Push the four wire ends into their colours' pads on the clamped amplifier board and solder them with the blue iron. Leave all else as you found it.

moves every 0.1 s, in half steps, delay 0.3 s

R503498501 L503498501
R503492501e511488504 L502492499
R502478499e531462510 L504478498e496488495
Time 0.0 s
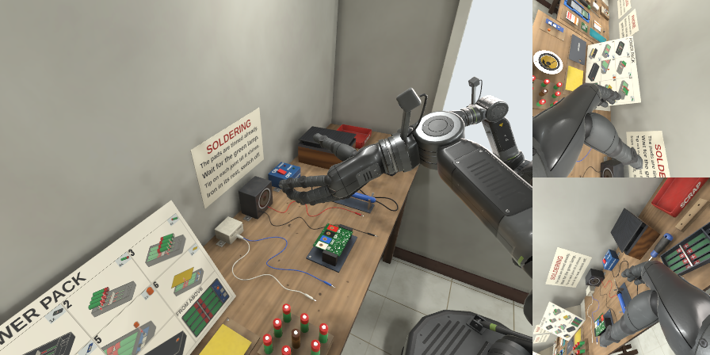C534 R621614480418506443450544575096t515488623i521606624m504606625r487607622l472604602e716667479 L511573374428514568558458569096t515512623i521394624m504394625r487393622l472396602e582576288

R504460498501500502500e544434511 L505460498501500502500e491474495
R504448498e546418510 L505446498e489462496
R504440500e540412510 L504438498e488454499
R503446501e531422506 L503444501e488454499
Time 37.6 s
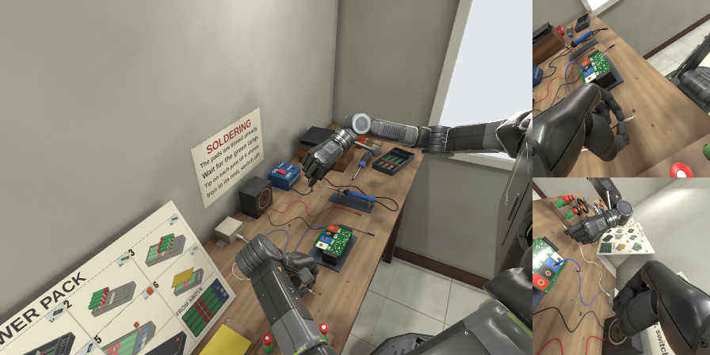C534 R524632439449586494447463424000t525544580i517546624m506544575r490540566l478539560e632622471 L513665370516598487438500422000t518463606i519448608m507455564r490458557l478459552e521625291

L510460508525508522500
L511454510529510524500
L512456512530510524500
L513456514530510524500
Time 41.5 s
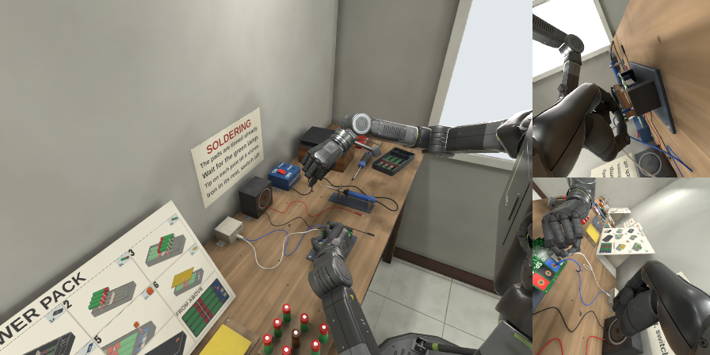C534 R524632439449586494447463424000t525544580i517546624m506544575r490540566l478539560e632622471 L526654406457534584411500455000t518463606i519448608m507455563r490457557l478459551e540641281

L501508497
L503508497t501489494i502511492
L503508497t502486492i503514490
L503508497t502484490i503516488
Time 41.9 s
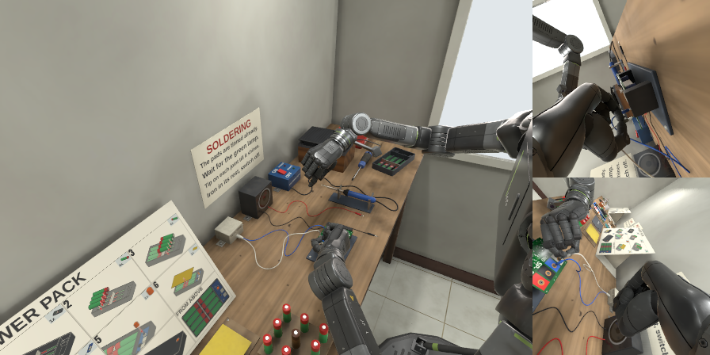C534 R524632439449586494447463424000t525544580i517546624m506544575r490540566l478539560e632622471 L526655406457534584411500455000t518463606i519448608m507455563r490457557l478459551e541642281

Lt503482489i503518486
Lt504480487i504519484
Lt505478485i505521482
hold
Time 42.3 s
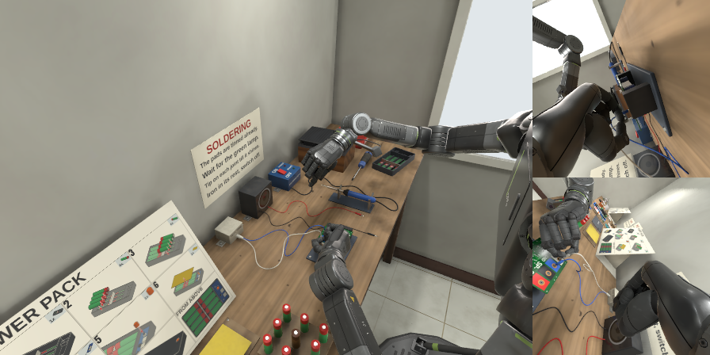C534 R524632439449586494447463424000t525544580i517546624m506544575r490540566l478539560e632622471 L526656406457534584411500455000t516463606i519448608m507455563r490457557l478459551e541642281

L500510496
L501516493
L501524493
L500530491
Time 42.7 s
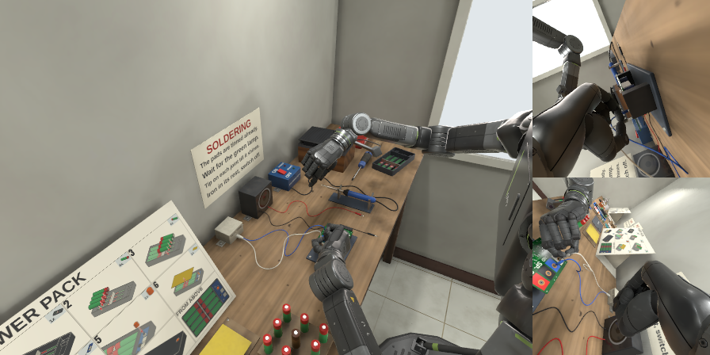C534 R524632439449586494447463424000t525544580i517546624m506544575r490540566l478539560e632622471 L526656406457534584411500455000t516462606i519447608m507455563r490457557l478459551e541642281

L499530492
hold
hold
hold
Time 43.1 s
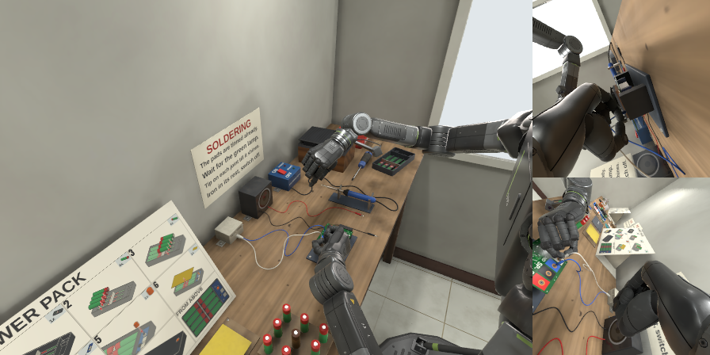C534 R524632439449586494447463424000t525544580i517546624m506544575r490540566l478539560e632622471 L526658405457534584411500455000t515462606i519447609m507455563r490457557l478459551e542642280

R487502530493514499500 L500508496
R475502560487528500500 L501500497t505484489i504517487
R469504576484536499500 L502498499t502494497i502506496
R470502573484536499500 L501498497t500501500i500499500
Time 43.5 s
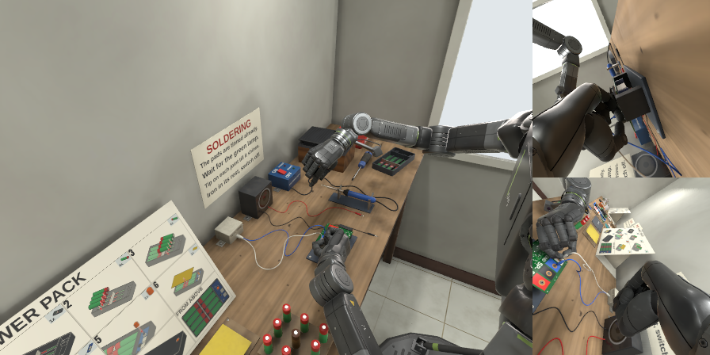C534 R524632439449586494447463424000t525544580i517546624m506544575r490540566l478539560e632622471 L526658405457533584411500455000t514461606i519447609m507455563r490457557l478459551e542643280

R472502574485536500500 L507492486500500500500
R472502574485536500500 L511484475498500496500t499502500i499498500
R472504574484538499500 L511472471497498493500t499503500i499498500
R470502575484538499500 L508464474494494487500t501507501i499491499m500501504r500501504l500501503
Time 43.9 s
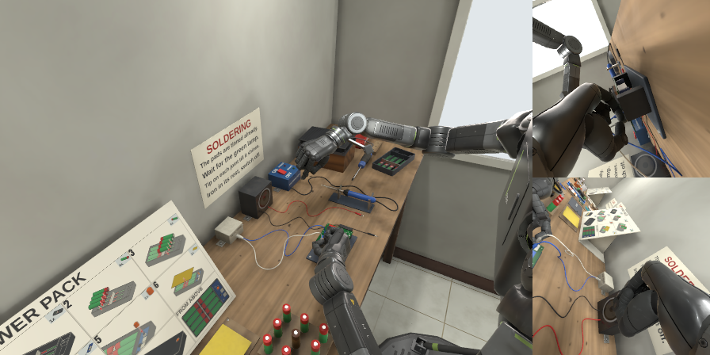C534 R519633452449586496432457441000t525544580i517546624m506544575r490540566l478539560e632623471 L526658405457534584411500455000t515462606i520447609m507455563r490457557l478459551e542642280

R470504575485536500500 L502458479491490480500t502505501i499493499m500502507
R472506574485534500500 L495452485490488474500t503502500m500502508
R473512572487532500500 L492446486489488470500t502500500m499500506r500503504l501502503
R475518566489530500500 L491446489486488469500m499499504r500502504l501502503
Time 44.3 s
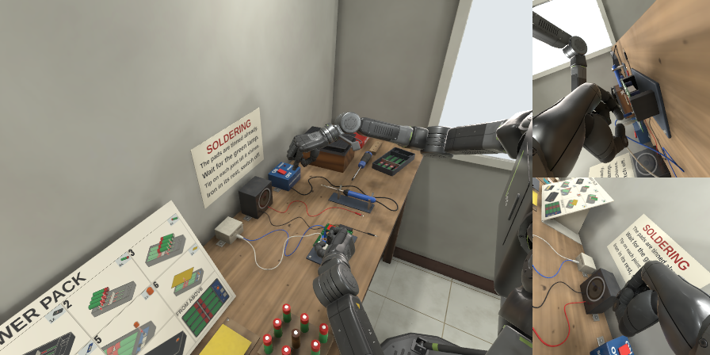C534 R513634467449586499419452466000t525544580i517546624m506544575r490540566l478539560e630623470 L528654400458538582412503453001t514466606i518443609m507455564r490458557l478459552e541639275

R476528559491526500500 L489448490485486467500t501500500m500500502l501501503
R480534557491524500500 L484450494485486467500m500500502r500500502
R479536556491522500500 L476458504488486468500l500500502
R482536552494520501500 L466466518488486468500r500499502
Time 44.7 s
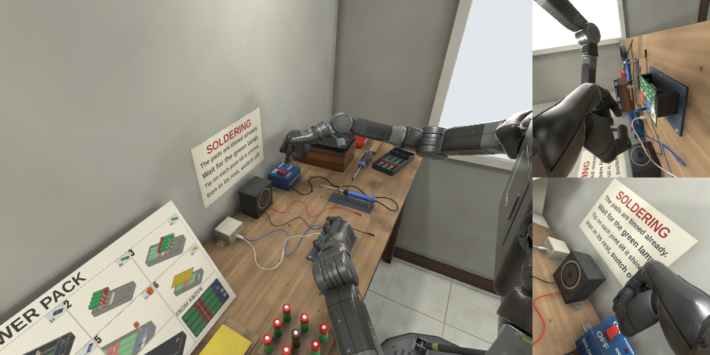C534 R507637482449586501414449489000t525544580i517546624m506544575r490540566l478539560e626622469 L527645397460553575418515445006t517468606i518438608m506457572r490461563l479461556e537635275

R488524532496512500500 L458476528485486467500
R497508512 L451480533486488469500e462486557
R501498502500502500500 L448484535486488469500
R504496498 L447484537488486468500
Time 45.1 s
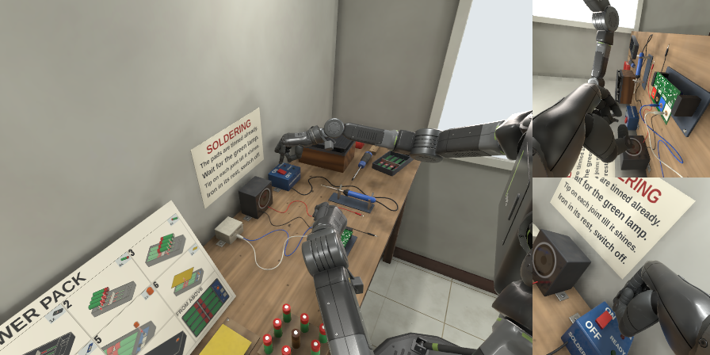C534 R503644493450586503414450506000t525544580i517546624m506544575r490540566l478539560e620623466 L522637397467568565428527436006t517468606i518438608m506457574r490460565l479462559e531633280

L445486538486486469500
L449486537487486471500
L467490524491492480500
hold
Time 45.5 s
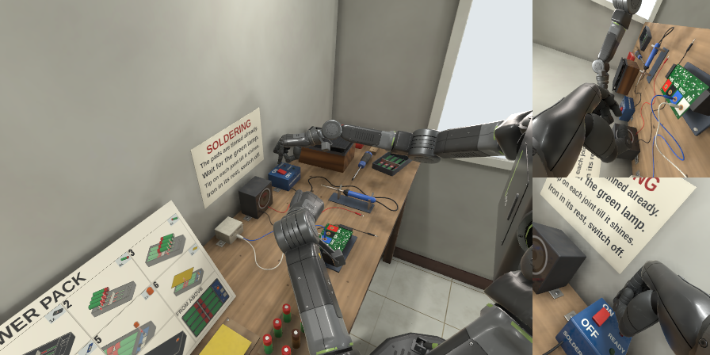C534 R502646495450587504414450508000t525544580i517546624m506544575r490540566l478539560e619623466 L512634404478580556441535427006t517468606i518438608m506457574r490460566l478462559e524630292

hold
L503498497
L501498497
hold
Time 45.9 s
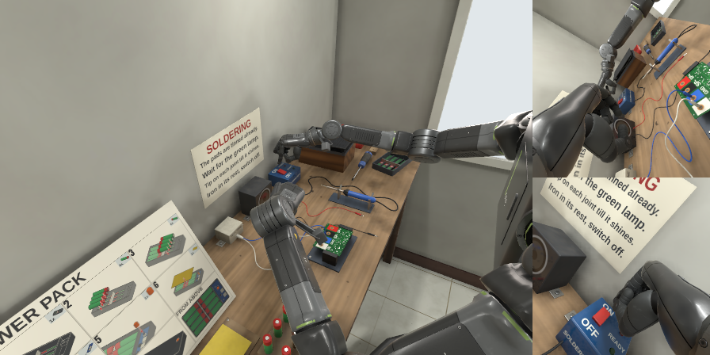C534 R502646495450587504414450508000t525544580i517546624m506544575r490540566l478539560e620623466 L505633409487586549451537421006t517468606i518438608m506457574r490460566l478462559e521627300

hold
L499498498
hold
hold
L502498499
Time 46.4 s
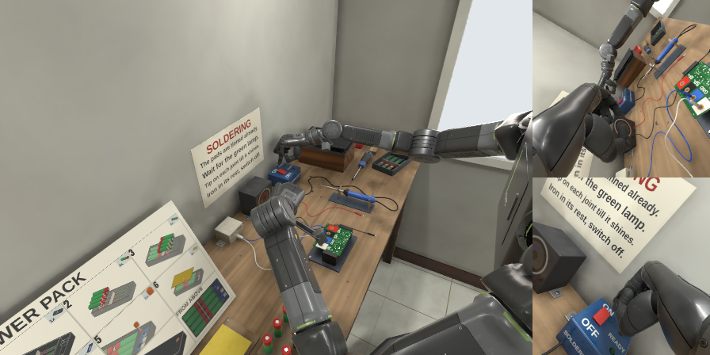C534 R502646495450587504414450508000t525544580i517546624m506544575r490540566l478539560e620623466 L505633409487586549451537421006t517468606i518438608m506457574r490460566l478462559e521628300

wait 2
R500516500
R498534501
R498540501
R500530500
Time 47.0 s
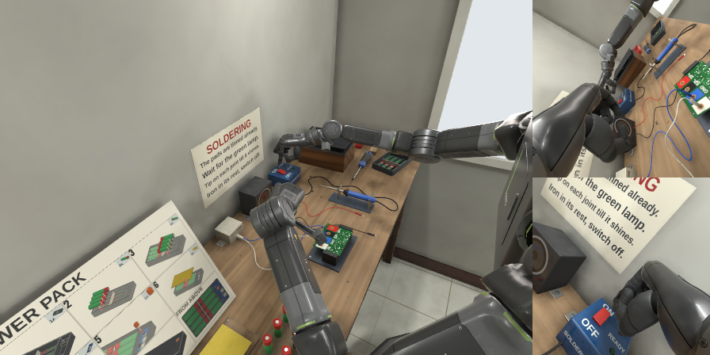C534 R502646495450587504414450508000t525544580i517546624m506544575r490540566l478539560e620623466 L505633409487586549451537421006t517468606i518438608m506457574r490460566l478462559e521627300

R502524499
R502520499
R502518499i498503500
R504508498
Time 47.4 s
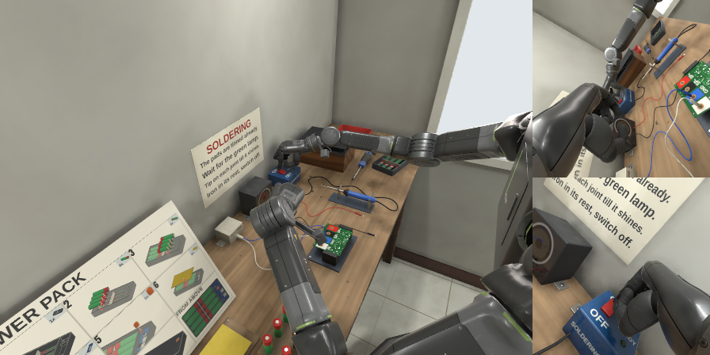C534 R502652495450587504414450508000t525544580i517546624m506544575r490540566l478539560e618625464 L505633409487586549451537421006t517468606i518438608m506457574r490460566l478462559e521628300

R510484493i497503501
R518458487i497504501
R530440475t499500500i498502501
R543438465t498500500i499500500
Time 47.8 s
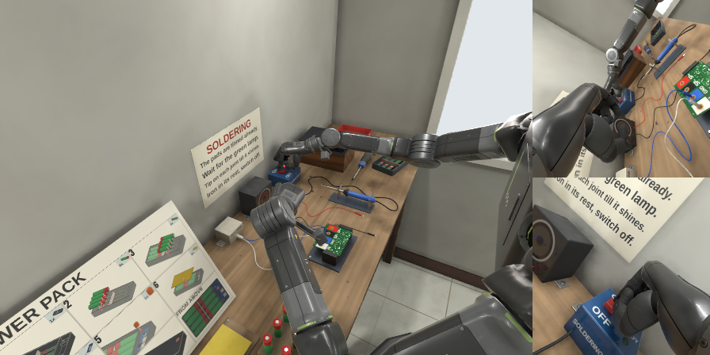C534 R502654495450586504414449508000t525544580i517548624m506544575r490540566l478539560e618626463 L505633409487586549451537421006t517468606i518438608m506457574r490460566l478462559e521628300

R559448451t498500500i499498499
R564458447t498500500
R544474462i500499500
hold
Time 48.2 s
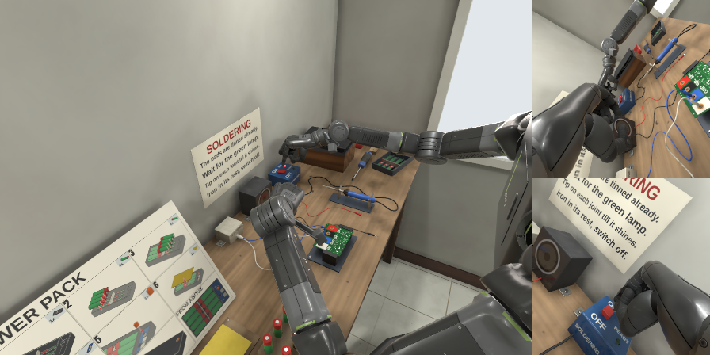C534 R508644490450587505414450508000t523544580i517550625m506544575r490540566l478539560e626625467 L505633409487586549451537421006t517468606i518438608m506457574r490460566l478462559e521628300

Rt499500500
Ri500499500
hold
Rt500500502i500502501
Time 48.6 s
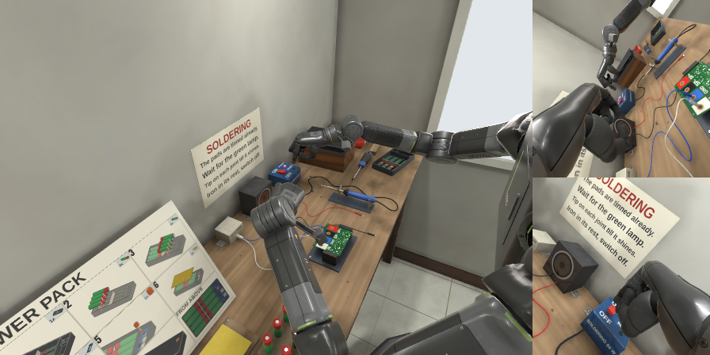C534 R516640484450586505414450508000t522544580i517549625m506544574r490540566l478539560e635627469 L505633409487586549451537421006t517468606i518438608m506457574r490460566l478462559e521628300

Rt499498518i498517504
Rt496481538i497538504
Rt495458540i498549499
Rt495448523i500540495l501500500
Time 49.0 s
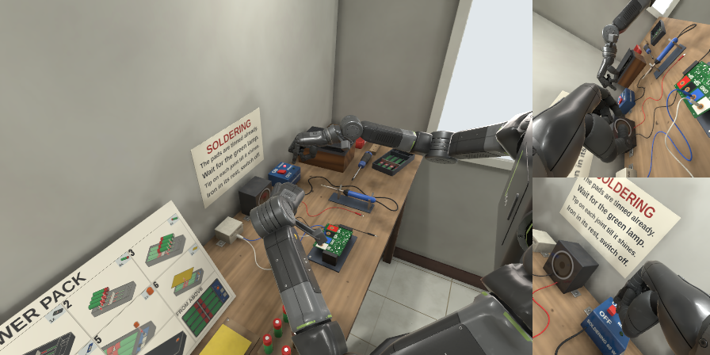C534 R515640484450587504414450508000t521544582i517549625m506544574r490540566l478539560e635627469 L505633409487586549451537421006t517468606i518438608m506457574r490460566l478462559e521628300

Rt498463506
Rt499482499
Rt500493499
hold
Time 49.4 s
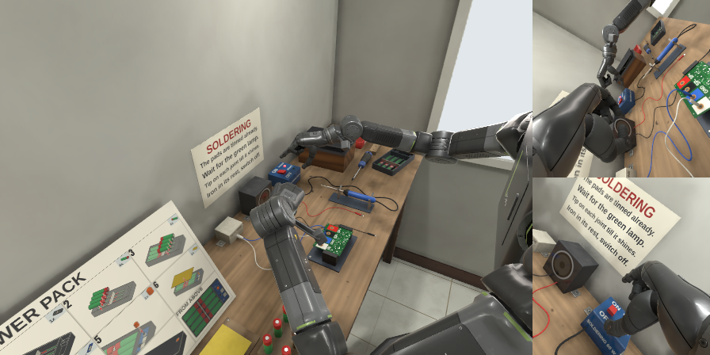C534 R515640484450587504414450508057t516499625i515599626m506544575r490540566l478539560e635627469 L505633409487586549451537421006t517468606i518438608m506457574r490460566l478462559e521628300

hold
R516502482500490496500t500505501i500495500
R528504465500480491500t500511501i500489500
R537506455501476488500t500514501i500490500
R536506453501476488500t500512497i500494498
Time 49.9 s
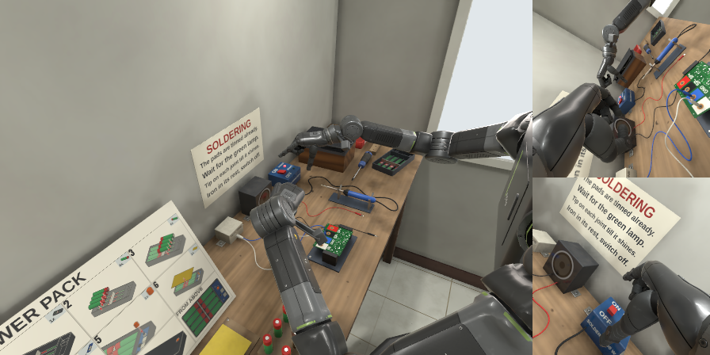C534 R515640484450587504414450508070t515488623i515602625m506544575r490540566l479539560e635627469 L505633409487586549451537421006t517468606i518438608m506457574r490460566l478462559e521628300

R536508453500476487500t500511491i500493490
R537506455500476487500t500513483i500489482
R536506453500476487500i501490484e515484513
R537506455501476488500t500511491i501491492
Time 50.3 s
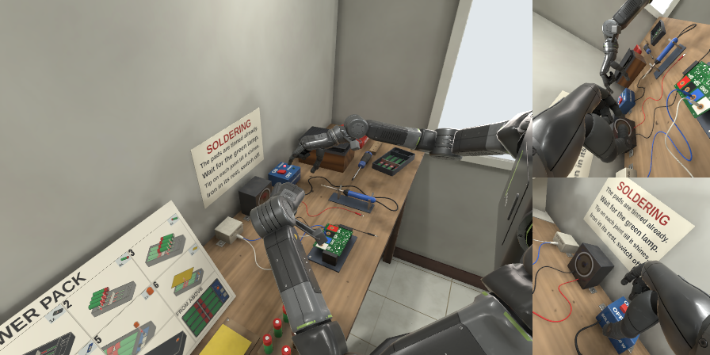C534 R522641476456590498410456495049t515503624i515590625m506544575r490540566l479539560e640625471 L505633409487586549451537421006t517468606i518438608m506457574r490460566l478462559e521628300

R535506456501474488500t501511497i501490498
R535506456500474487500t502510499i502488500
R534506454500476487500t501509499i501490500
R534506454500476487500i501495500
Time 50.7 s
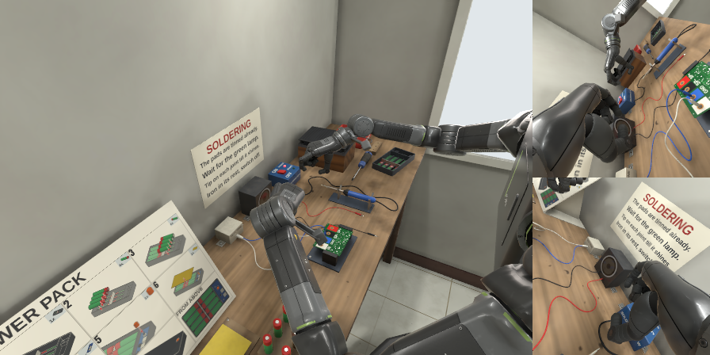C534 R528643468464593493409463482030t516515608i516577608m506544575r490540566l479539560e643623473 L505633409487586549451537421006t517468606i518438608m506457574r490460566l478462559e521628300

R536506453501476488500t500504500i500497500
R536506453501476488500t500499500i500497499
R534508454500476487500t501503497i502489495m500500498r500500498l500500498
R534508454500476487500t500501500i500499500m501500500r500499500l500500499
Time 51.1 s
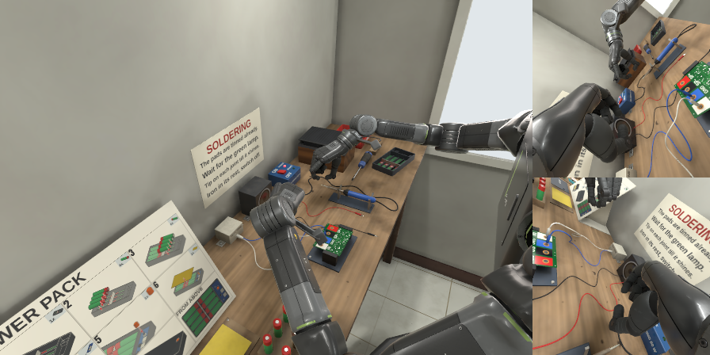C534 R536645458475596488411472464010t517529606i518564608m506543574r490540566l479539560e644621474 L505633409487586549451537421006t517468606i518438608m506457574r490460566l478462559e521628300

R534506454500476487500t500503499i500497499r500499500
R536506453500476487500t500500501i499505502m500500501r500500501l500500501
R535508451500476487500t500500501
R535508451501476488500
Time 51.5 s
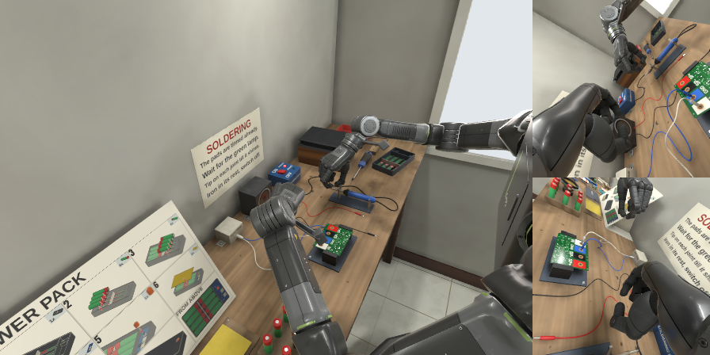C534 R542647450484598486415479451005t518531605i519558606m506543573r490540565l479539559e644621474 L505633409487586549451537421006t517468606i518438608m506457574r490460566l478462559e521628300

R534508454501476488500
R533510456501476488500
R531516457501478488500
R530520460501480488500
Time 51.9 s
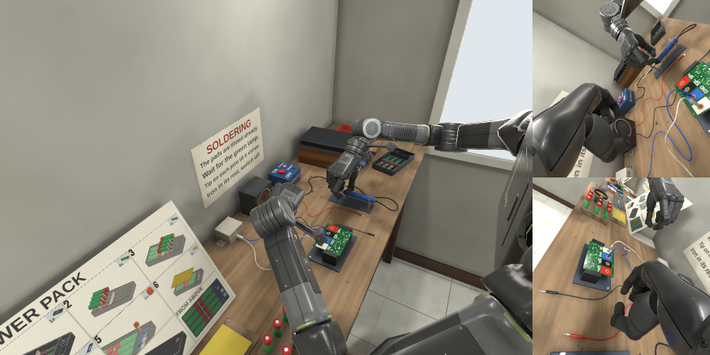C534 R550649440497599485424488436006t517532606i518562607m506543574r490540566l478539560e643621474 L505633409487586549451537421006t517468606i518438608m506457574r490460566l478462559e521628300

R525528464500482491500
R523536468500484491500
R522540470500486491500
R523540472501486493500
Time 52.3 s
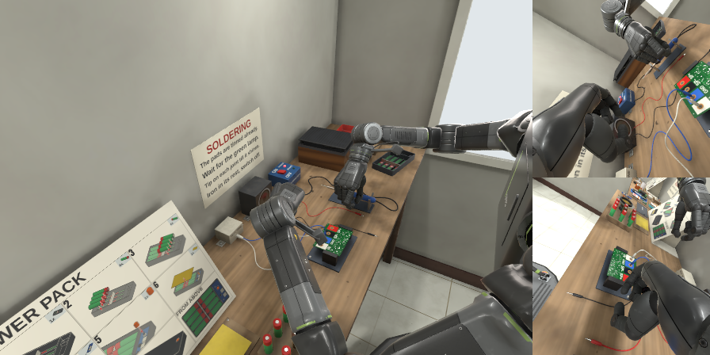C534 R557652431507599486434494425006t517532607i518562607m506543574r490540566l478539560e641622473 L505633409487586549451537421006t517468606i518438608m506457574r490460566l478462559e521628300

R523542472501486493500
R519538474501486493500
R512524483
R507508492
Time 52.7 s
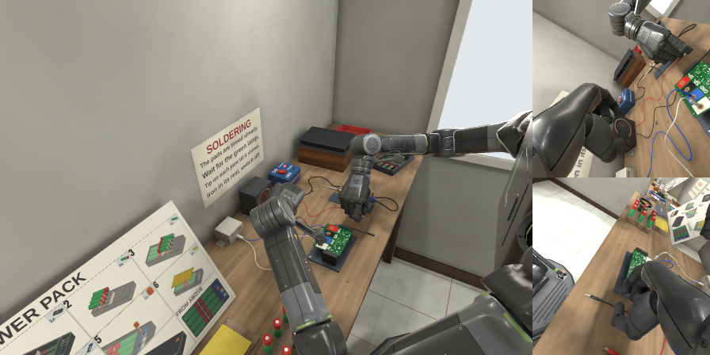C534 R561660425514598487442498418006t517532607i518562607m506543574r490540566l478539560e640625471 L505633409487586549451537421006t517468606i518438608m506457574r490460566l478462559e521628300

hold
hold
hold
R507512497
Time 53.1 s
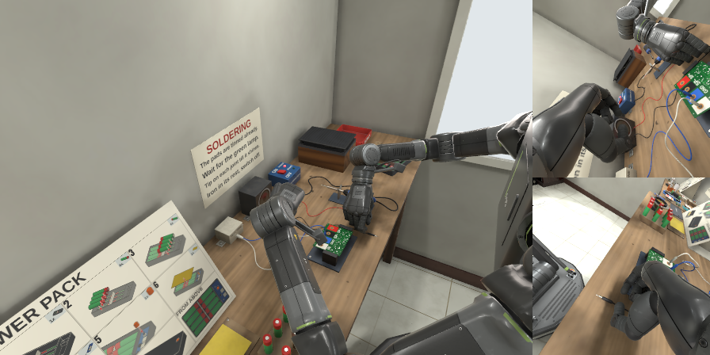C534 R564666422518598489447500415006t517532607i518562607m506543574r490540566l478539560e639627470 L505633409487586549451537421006t517468606i518438608m506457574r490460566l478462559e521628300

R515528493
R516534493
R513530494
R507518497
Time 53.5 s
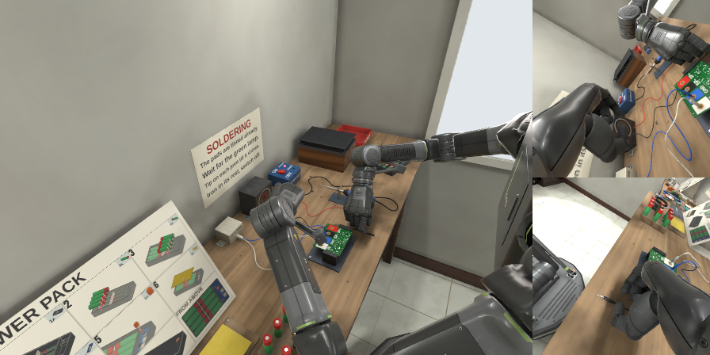C534 R565667422518598489447500415006t517532607i518562607m506543574r490540566l478539560e640627469 L505633409487586549451537421006t517468606i518438608m506457574r490460566l478462559e521628300

hold
hold
Rt500503500i500498500
Rt500505500i500495500
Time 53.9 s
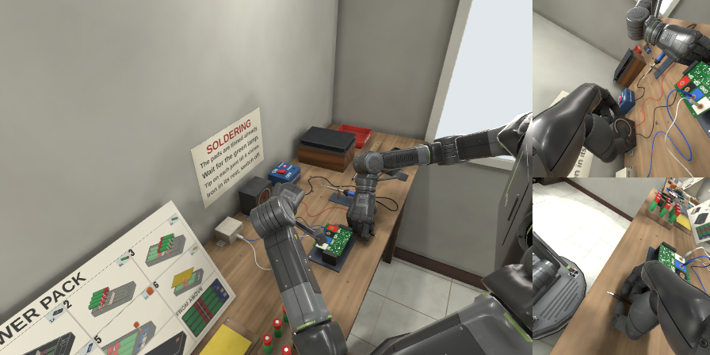C534 R567673421518598489447500415006t518532606i518562608m506543574r490540566l478539560e642629468 L505633409487586549451537421006t517468606i518438608m506457574r490460566l478462559e521628300

hold
Ri501495500 L502498499
Ri501495500
Ri501495500
Rt500502500i500495500
Rt500498500i499500500
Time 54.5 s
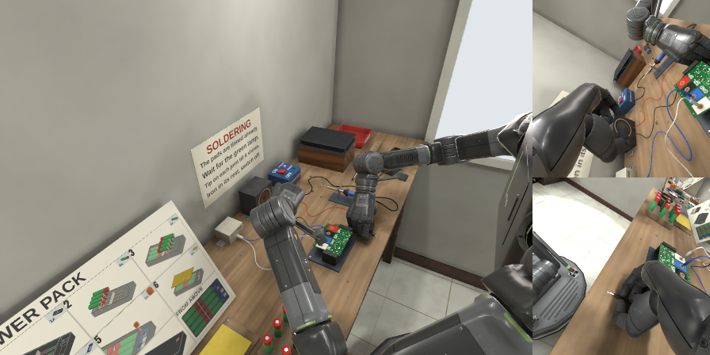C534 R567673421518598489447500415000t518536606i518557608m506543574r490540566l478539560e642629468 L505633409487586549451537421006t517468606i518438608m506457574r490460566l478462559e521628300

Rt500502498i500497498m500500499r500500499l501500499
Rm500500498r500500498l501500498
R502496499t501504499i501496499
R502486499i501496499m500500498
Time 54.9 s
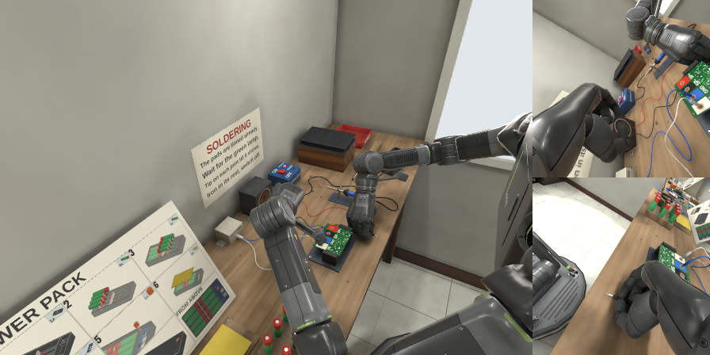C534 R567673421518598489447500415000t518537606i519553608m506543574r490540566l478539560e642629468 L505633409487586549451537421006t517468606i518438608m506457574r490460566l478462559e521628300

R502474499t501505499i501496498r500501499l500500499
R500464500t500506497i501495497m500500498r500501498l500500498
R502460499t500507497i501494497m500500498r500501498
R502470499t500507496i501493496m500500497r500500497l500501498
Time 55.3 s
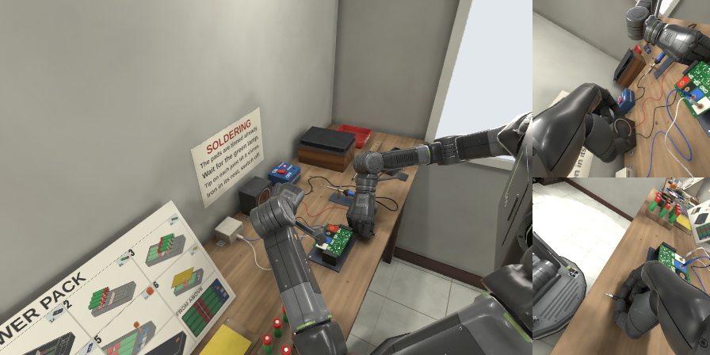C534 R567672421518598489447500415000t518537606i519553608m506543572r490540564l479539558e642629469 L505633409487586549451537421006t517468606i518438608m506457574r490460566l478462559e521628300

Rt501508496m500500497r500500497l500501498
Ri501492495m500500497l500501498
Rt501509495i501491494r500501498l500501498
Rt501510495m500501498r500501498
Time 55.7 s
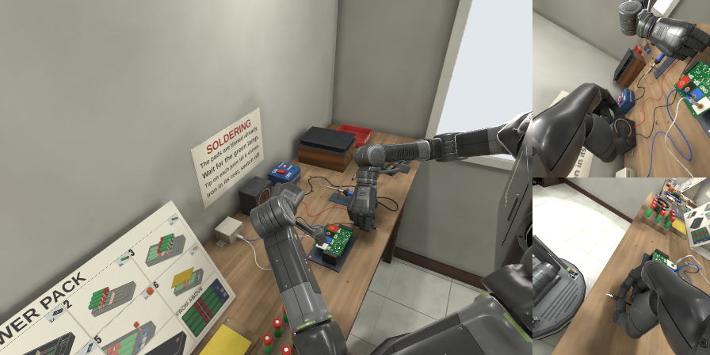C534 R567665421518598489447500415000t517537606i520553608m506543569r490541562l479540556e642627470 L505633409487586549451537421006t517468606i518438608m506457574r490460566l478462559e521628300

hold
Rt502511494i501490493m500501498r500501498l500500498
hold
R499488498501498508500
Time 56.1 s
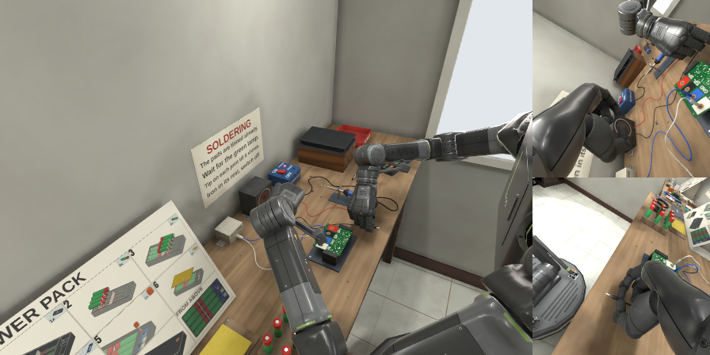C534 R567665421518598489447500415000t517537606i520553608m506544566r490542559l478541553e641627470 L505633409487586549451537421006t517468606i518438608m506457574r490460566l478462559e521628300

R496472495505494522500e511486510
R493460494510490533500m500500499r499501499l501501499
R491456495512490536500
R490456493510490537500
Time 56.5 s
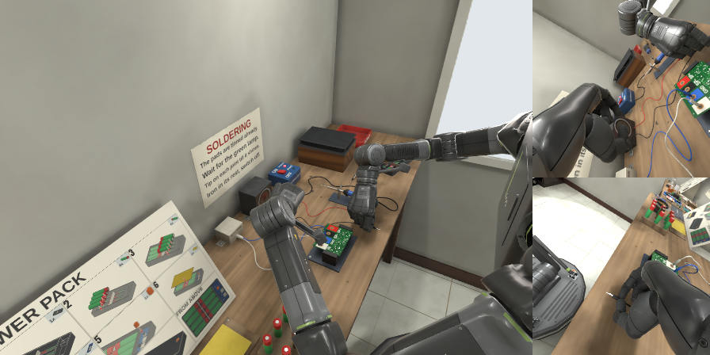C534 R567665421516598489448499415000t517537606i519553608m506545564r490542557l478541551e642627470 L505633409487586549451537421006t517468606i518438608m506457574r490460566l478462559e521628300

R489458494510490537500
R486462493512488536500
R481470493512488536500
R476478491510490537500
